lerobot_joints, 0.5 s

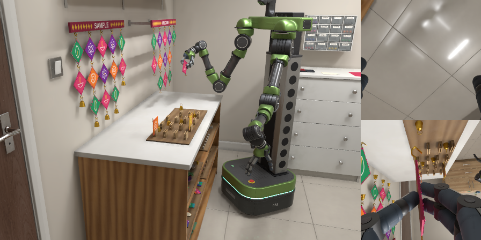R joints 39 19 139 43 -101 -131, 495 -315 1056, 47 66 -58, -82 58 0, 0, tips 0 -9 144, 12 6 146, -12 5 146. L joints 41 33 51 -27 -114 -45, 442 593 633, 0 0 -100, -100 0 0, 126, tips 0 75 145, 12 -74 147, -12 -74 147. Torso joints 486. Base. Camera 1390 1824 1423, -35 -88 -32, -93 37 1
{"right_j1.pos": 39.0, "right_j2.pos": 18.7, "right_j3.pos": 138.9, "right_j4.pos": 42.6, "right_j5.pos": -100.6, "right_j6.pos": -131.5, "right_grip.pos": 0, "right_thumb_x.pos": 0.0, "right_thumb_y.pos": -9.0, "right_thumb_z.pos": 144.3, "right_index_x.pos": 11.5, "right_index_y.pos": 6.0, "right_index_z.pos": 146.1, "right_middle_x.pos": -11.5, "right_middle_y.pos": 4.9, "right_middle_z.pos": 146.4, "left_j1.pos": 40.9, "left_j2.pos": 32.5, "left_j3.pos": 51.4, "left_j4.pos": -27.2, "left_j5.pos": -113.7, "left_j6.pos": -45.3, "left_grip.pos": 100, "left_thumb_x.pos": 0.0, "left_thumb_y.pos": 75.2, "left_thumb_z.pos": 145.4, "left_index_x.pos": 11.5, "left_index_y.pos": -74.1, "left_index_z.pos": 146.5, "left_middle_x.pos": -11.5, "left_middle_y.pos": -74.1, "left_middle_z.pos": 146.5, "t1.pos": 485.7, "forward.pos": 0.0, "left.pos": 0.0, "turn_left.pos": 0.0}

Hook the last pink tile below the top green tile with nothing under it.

{"right_j1.pos": 61.8, "right_j2.pos": 24.6, "right_j3.pos": 124.9, "right_j4.pos": 65.3, "right_j5.pos": -100.0, "right_j6.pos": -137.9, "right_grip.pos": 0, "right_thumb_x.pos": 0.0, "right_thumb_y.pos": 1.4, "right_thumb_z.pos": 139.5, "right_index_x.pos": 11.5, "right_index_y.pos": -2.2, "right_index_z.pos": 142.7, "right_middle_x.pos": -11.5, "right_middle_y.pos": -3.9, "right_middle_z.pos": 141.9, "left_j1.pos": 40.8, "left_j2.pos": 32.5, "left_j3.pos": 51.4, "left_j4.pos": -27.3, "left_j5.pos": -113.7, "left_j6.pos": -45.2, "left_grip.pos": 100, "left_thumb_x.pos": 0.0, "left_thumb_y.pos": 75.2, "left_thumb_z.pos": 145.4, "left_index_x.pos": 11.5, "left_index_y.pos": -74.1, "left_index_z.pos": 146.5, "left_middle_x.pos": -11.5, "left_middle_y.pos": -74.1, "left_middle_z.pos": 146.5, "t1.pos": 485.7, "forward.pos": 0.0, "left.pos": 0.1, "turn_left.pos": 0.0}
